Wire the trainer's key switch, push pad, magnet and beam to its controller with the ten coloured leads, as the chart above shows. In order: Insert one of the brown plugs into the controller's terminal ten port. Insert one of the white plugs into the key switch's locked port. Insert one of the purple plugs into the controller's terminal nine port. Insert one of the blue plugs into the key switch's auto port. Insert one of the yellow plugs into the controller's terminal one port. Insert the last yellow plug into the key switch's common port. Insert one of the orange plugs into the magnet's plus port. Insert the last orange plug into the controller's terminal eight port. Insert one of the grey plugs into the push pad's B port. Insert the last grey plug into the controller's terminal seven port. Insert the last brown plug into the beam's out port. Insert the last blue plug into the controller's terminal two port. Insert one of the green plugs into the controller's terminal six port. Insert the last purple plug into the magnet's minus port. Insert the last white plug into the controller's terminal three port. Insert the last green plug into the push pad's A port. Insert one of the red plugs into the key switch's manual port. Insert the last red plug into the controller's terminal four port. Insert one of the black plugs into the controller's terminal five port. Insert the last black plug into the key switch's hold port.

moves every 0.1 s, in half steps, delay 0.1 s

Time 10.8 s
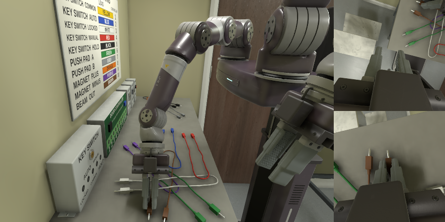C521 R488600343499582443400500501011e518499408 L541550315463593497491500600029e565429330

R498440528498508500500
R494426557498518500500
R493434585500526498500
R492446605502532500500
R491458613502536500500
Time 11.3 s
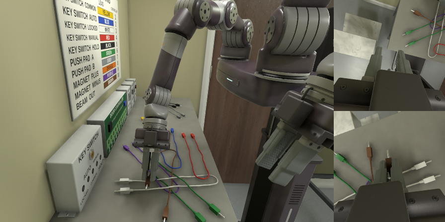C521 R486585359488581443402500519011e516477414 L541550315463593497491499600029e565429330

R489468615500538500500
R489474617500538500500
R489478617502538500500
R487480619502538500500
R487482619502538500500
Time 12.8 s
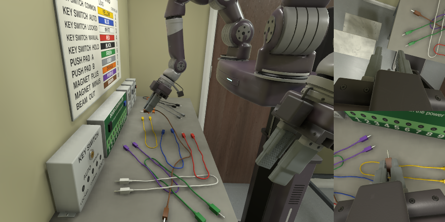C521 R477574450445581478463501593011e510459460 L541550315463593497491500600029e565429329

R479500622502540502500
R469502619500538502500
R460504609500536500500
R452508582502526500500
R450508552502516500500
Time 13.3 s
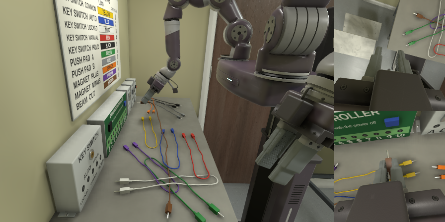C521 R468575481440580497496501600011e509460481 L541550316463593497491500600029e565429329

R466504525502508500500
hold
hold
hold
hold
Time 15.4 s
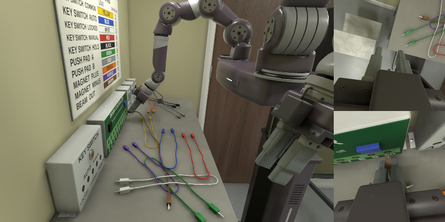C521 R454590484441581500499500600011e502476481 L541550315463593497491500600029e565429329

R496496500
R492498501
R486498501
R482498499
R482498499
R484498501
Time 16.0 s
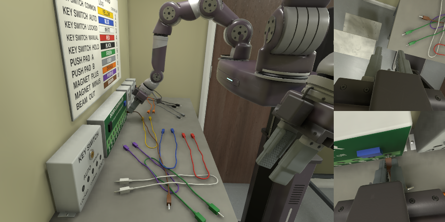C521 R452590484441581500500500600011e501477481 L542550315463593497491500600029e565429329

R480498502
R476498500
R472498500
R472498500500498504500
R470498500
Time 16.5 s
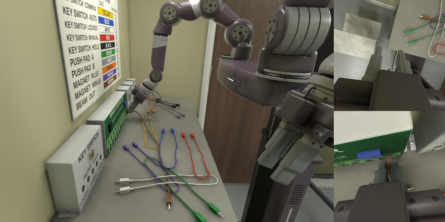C521 R452590484443582500500500600011e501477481 L542550316462593497491500600029e565429329

R470498500
R468498501
hold
hold
hold
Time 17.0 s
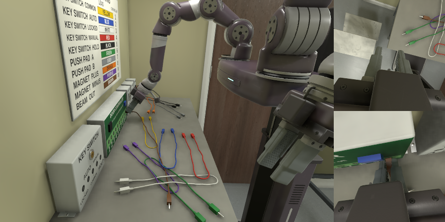C521 R450590484443582500499500600011e501477480 L542550316462593497491500600029e565429329

hold
R488496501
R496496500498500506510
R498496500
hold
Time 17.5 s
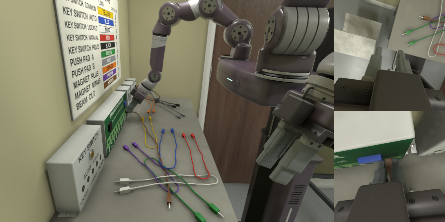C521 R450590484442581500499500600021e501477481 L542550316463593497491500600029e565429329

hold
hold
hold
hold
hold
hold
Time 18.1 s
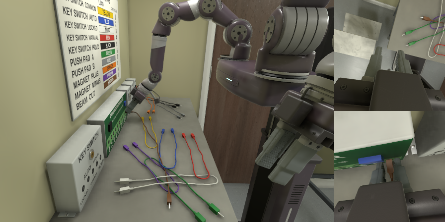C521 R450590484441581499499500600021e501477481 L541550315463593497491500600029e565429329

R504498502
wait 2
R502498500
hold
R504496500 L498498502
R516480501 L473500510498500502500
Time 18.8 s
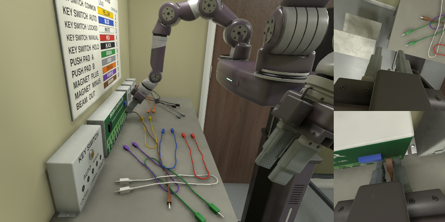C521 R450590484441581499499500600021e501477481 L541550315463593497491500600029e565429329

R530462502500498500500 L443500521
R552448496500496500500 L416500529498500504500
R569438485500490500503 L399502536
R583434463500478500500 L391504539500500506500
R587440439500464498504 L391504539499502508500
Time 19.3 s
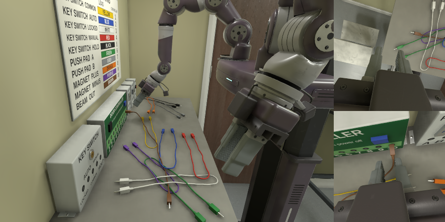C521 R462578482441580497494500600024e506466481 L521551322461592496491500600029e553430334

R586450415500452498500 L391506541499502508500
R580458399498444498500 L389508545499500508500
R578464392498438498500 L389512549501500510500
R578468392498436498500 L392516553501502510500
R580468391498436498500 L396522558499502510500
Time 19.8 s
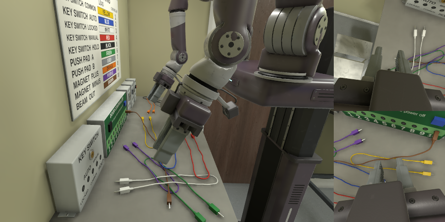C521 R483566458449582472450499587028e514452475 L492554334455589496491500600029e534435345

R580466393498436498503 L409532565499500512500
R577468402498440498500 L446548574499500514500
R568474416498448498500 L482564580499502514500
R544482448498466498500 L510580573499502512500
L521588561499502510500
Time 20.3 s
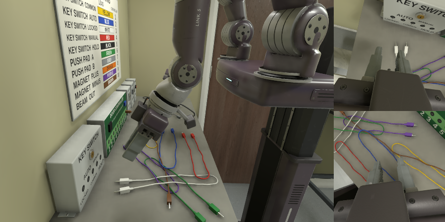C521 R501559433470582452415499552031e520443462 L476567352446584496492500600029e518448356

L519584541
L514574525500500504500
L509542511500500504500
L506514504
hold
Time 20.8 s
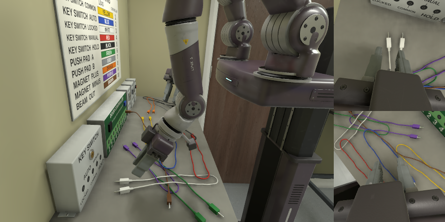C521 R501559432472582450413500550031e520443461 L479585360443582495492500600029e509469362

hold
L482516499500482500500
L464536497500468500500
R500500500 L468546501500470500500
L482544501500480500500
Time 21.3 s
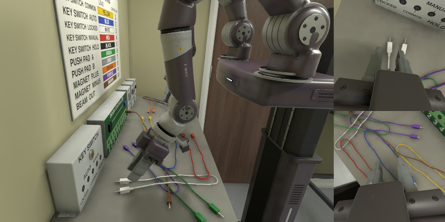C521 R502559432472582450413500550031e520443461 L474590359444582488479500598029e507473365

L496536500
L502524500
L504516500
L502512500
Re496500500 L502508502e512510503
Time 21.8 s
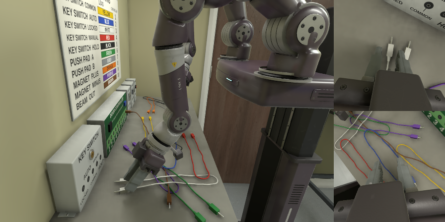C521 R502559432472582450413500550031e520443461 L472598359445582485473500596029e504482368

Re494500500 L500504502e514506505
L502504502
L502504500
L502504500
L500502500
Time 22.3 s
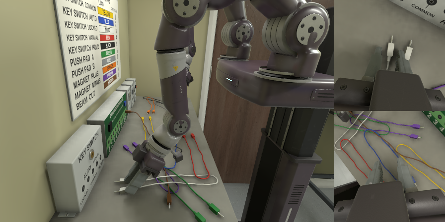C521 R502559432472582450413500550031e520443461 L472600359445582485473500596029e506483368

L502504500
L502504500
hold
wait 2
L502500502
hold
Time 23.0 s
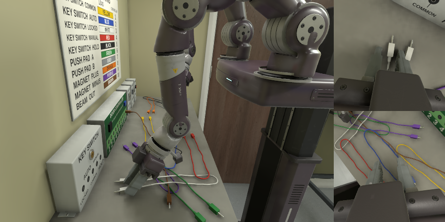C521 R502559432472582450413500550031e520443461 L472601359445582485473500596029e505485368

L502502500
L502502500
L502504500
hold
hold
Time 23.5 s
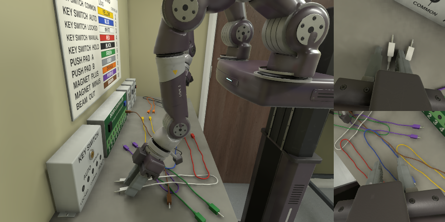C521 R502559432472582450413500550031e520443461 L472602359445582485473500596029e505486368

L494500500
L490496499500498500471
L490496499
hold
L502498500
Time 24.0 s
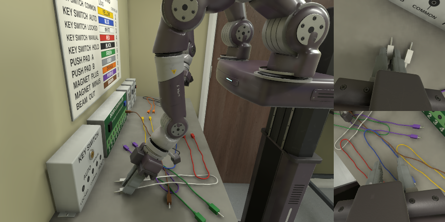C521 R501559432472582450413500550031e520443461 L471601359445582484472500596011e505485368

hold
hold
hold
L499468508500506500500
L496438522500512500500
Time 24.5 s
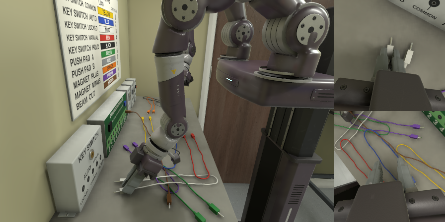C521 R502559432472582450413500550031e520443461 L471601359445582484472500596011e505485368

L490428551500526500500
L482440580500540500500
L478460602500552500500
L477478612502556500500
L477490614502558500500
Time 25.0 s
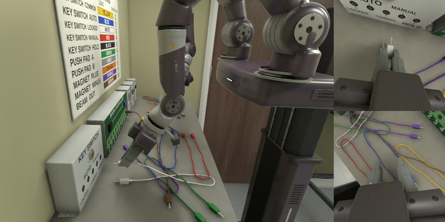C521 R502559432472582450413500550031e520443461 L467587378443582502504501600011e508471377

L479496616502560500500
L481500616502560500500
L483502616504560500500
L483504616504562500500
L485510612502560500500
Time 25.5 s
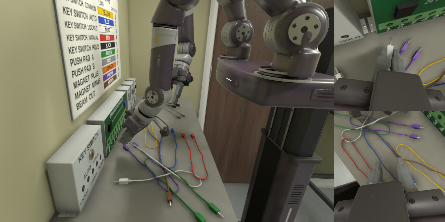C521 R502559432472582450413500550031e520443461 L461587404450582528549500587011e506472385

L486526603502554500500
L489542591502548500500
L495550561502534500500
L500548530502518500500
L503536510
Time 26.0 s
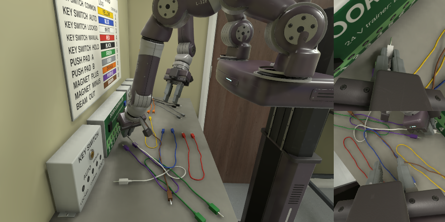C521 R501559432472582450413500550031e520443461 L457595429467582547582500558011e501483394

L502522502
hold
hold
hold
L502500500
L502500500500500500519
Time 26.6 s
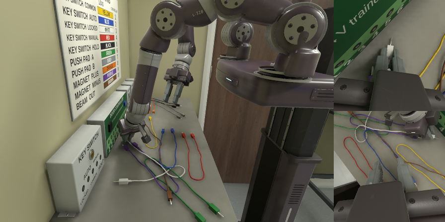C521 R502559432472582450413500550031e520443461 L457601430468582548583499556011e500489395

hold
hold
hold
L502494498
L504474496
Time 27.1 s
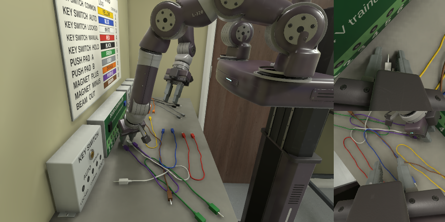C521 R502559432472582450413500550031e520443461 L457601430468582548583499556030e500489395

L506450494
L507434491
L513432485
L515436481
L515444483
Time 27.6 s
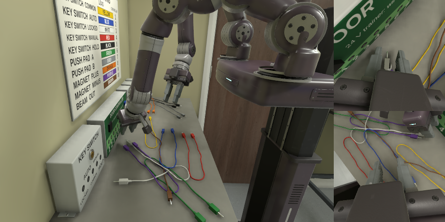C521 R502559432472582450413500549031e520443461 L459589428468582548583500556030e501477393

L509466489500502500500
R502498500
hold
hold
L504498500
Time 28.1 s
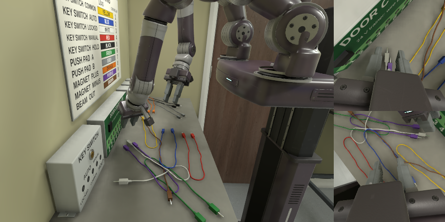C521 R502559432472582450413500550031e520443461 L460581426468582548583500555030e503470391

hold
L514486499
L534466495500498500500
L553448486500492500500
L566438471500482500500
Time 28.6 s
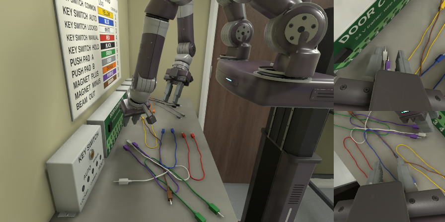C521 R501559432472582450413500549031e520443461 L463578425468582548583500556030e505466391

L562446443500466500500
L541470411498450500500
L521494388498438500500
L509510379500432500500
L504516375498430500500
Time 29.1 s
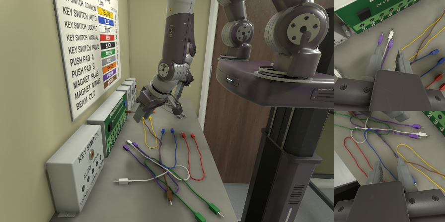C521 R502559432472582450413500549031e520443461 L475568408453582534559500581030e516454385

L504516375498432498500
L507524379498432498500
L507538387496436500500
L507554409496448500500
L506564443498468500500
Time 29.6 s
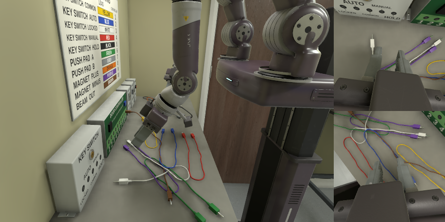C521 R502559432472582450413500550031e520443461 L476575377443582503503499600030e515459375

L504552474498484500500
L503524490
hold
hold
hold
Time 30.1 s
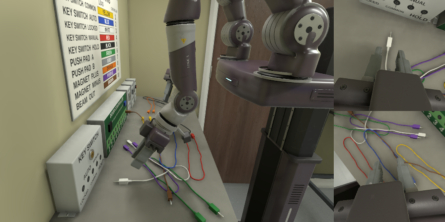C521 R501559432472582450413500550031e520443461 L476585369443582494488500599030e511469372

L486514499
L470528498
L466538499
L470540498
L480538498
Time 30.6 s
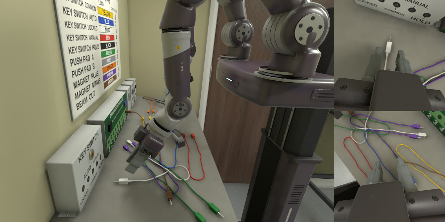C521 R501559432472582450413500550031e520443461 L470591369443582493488500599030e508476372

L490532499
L496524500
L500518500
L502514500
L502512500500500502486
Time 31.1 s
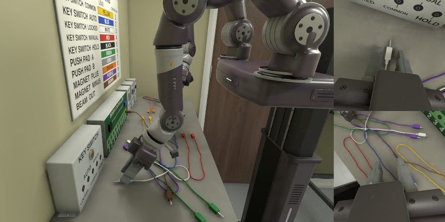C521 R502559432472582450413500550031e520443461 L468599368443582493488500599030e506483372

L502508500
L502504500
L502504502
L502504502
L502504500
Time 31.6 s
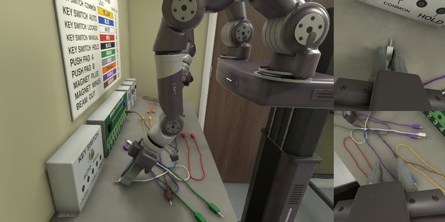C521 R502559432472582450413500550031e520443461 L468601368443582493488500599016e506485372

L502502500
hold
hold
L502502500500500498484
hold
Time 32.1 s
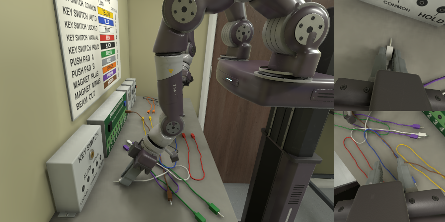C521 R502559432472582450413500550031e520443461 L468601368442582493488500599016e506486372

hold
hold
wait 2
L501470488
L500440472
L497426442500502500500
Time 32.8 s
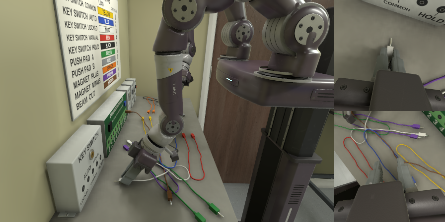C521 R502559432472582450413500550031e520443461 L468600368443582493488500599011e506484371

L497434414500504502500
L496450392
L495468384500504500500
L495478380
L497480386500502500500
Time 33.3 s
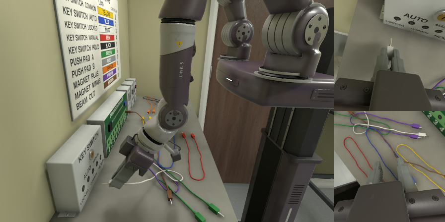C521 R502559432472582450413500549031e520443461 L466585342443582496492500600011e513470346

L503478411500504500500
L510470447
L519460515498504498500
L528456576498506498500
L523468609500506498500
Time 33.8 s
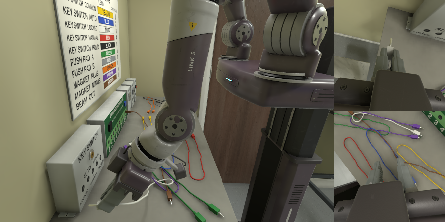C521 R502559431472582450413500550031e520443461 L468579327443582497495500600011e517465339

L509486610500506498500
L478502576
L453510538502504500500
L461508513
hold
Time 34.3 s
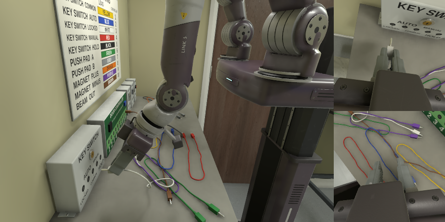C521 R502559432472582450413500550031e520443461 L464576349444583499499500600011e513462354

hold
hold
hold
L500498502
L496512500
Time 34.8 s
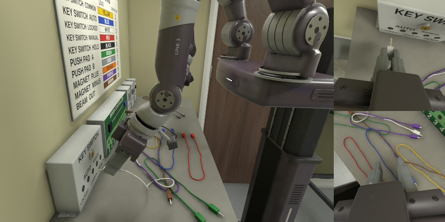C521 R502559432472582450413500550031e520443461 L464576349444583500499500600011e514462354

L494532498
L490548499
L484552499
L478544500
L474530500
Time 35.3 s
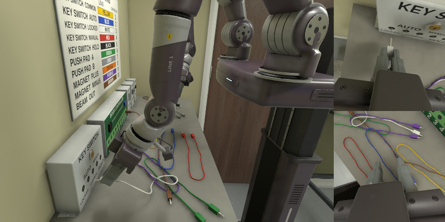C521 R502559432472582450413500550031e520443461 L461585348444583500499500600011e510471353

L476516500
L478508500
L482502501
L482498501
L486496501
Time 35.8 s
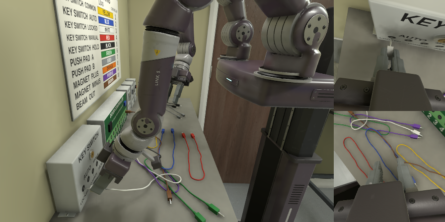C521 R502559432472582450413500550031e520443461 L454590348444583500499500600011e506477354

hold
hold
L496498500498502502500
hold
hold
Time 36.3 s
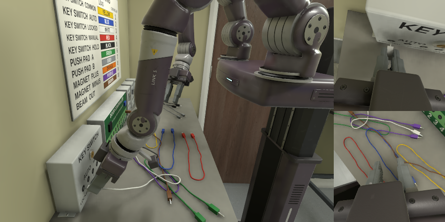C521 R502559432472582450413500550031e520443461 L453590348444583500500500600011e506477354

hold
L494498500
L488498501
L484498501
L486498501
L482498501
